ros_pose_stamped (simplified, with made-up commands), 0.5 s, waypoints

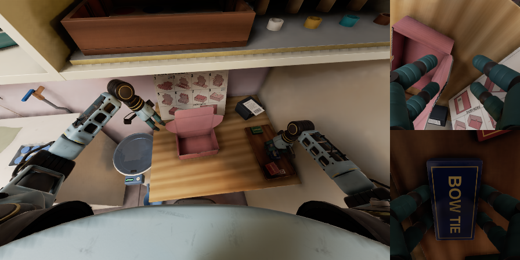R 412 -435 882, 0 0 -100, -4 100 0, 48, tips 19 -32 131, 19 32 131, -19 32 131, -19 -33 131. L 483 179 1041, 4 -34 -94, 81 57 -17, 38, tips 19 27 131, 19 -27 131, -19 -27 131, -19 27 131. Base. Head 0 58. Camera 122 -1 1556, 53 0 -85, 0 -100 0
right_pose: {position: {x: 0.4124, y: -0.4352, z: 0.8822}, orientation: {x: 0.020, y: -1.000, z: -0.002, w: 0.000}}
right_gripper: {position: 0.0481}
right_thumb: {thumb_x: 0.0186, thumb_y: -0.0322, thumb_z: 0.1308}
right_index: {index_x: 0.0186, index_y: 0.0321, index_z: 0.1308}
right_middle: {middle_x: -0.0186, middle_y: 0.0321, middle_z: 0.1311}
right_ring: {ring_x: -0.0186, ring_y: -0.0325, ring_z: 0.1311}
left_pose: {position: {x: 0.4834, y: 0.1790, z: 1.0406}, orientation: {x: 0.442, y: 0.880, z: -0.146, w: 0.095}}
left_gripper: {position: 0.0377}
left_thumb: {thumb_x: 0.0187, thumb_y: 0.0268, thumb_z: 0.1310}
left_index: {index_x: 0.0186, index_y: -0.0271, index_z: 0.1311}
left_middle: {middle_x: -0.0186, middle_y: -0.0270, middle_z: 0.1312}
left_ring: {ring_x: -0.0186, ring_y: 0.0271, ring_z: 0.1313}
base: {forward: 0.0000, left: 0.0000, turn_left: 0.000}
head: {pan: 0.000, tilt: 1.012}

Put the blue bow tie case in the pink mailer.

right_pose: {position: {x: 0.4126, y: -0.4347, z: 0.9082}, orientation: {x: 0.011, y: -1.000, z: -0.002, w: 0.001}}
right_gripper: {position: 0.0315}
right_thumb: {thumb_x: 0.0187, thumb_y: -0.0216, thumb_z: 0.1286}
right_index: {index_x: 0.0186, index_y: 0.0158, index_z: 0.1275}
right_middle: {middle_x: -0.0186, middle_y: 0.0167, middle_z: 0.1278}
right_ring: {ring_x: -0.0186, ring_y: -0.0180, ring_z: 0.1278}
left_gripper: {position: 0.0376}
left_thumb: {thumb_x: 0.0187, thumb_y: 0.0270, thumb_z: 0.1311}
left_index: {index_x: 0.0186, index_y: -0.0273, index_z: 0.1314}
left_middle: {middle_x: -0.0186, middle_y: -0.0269, middle_z: 0.1313}
left_ring: {ring_x: -0.0186, ring_y: 0.0273, ring_z: 0.1315}
base: {forward: 0.0001, left: 0.0000, turn_left: 0.000}
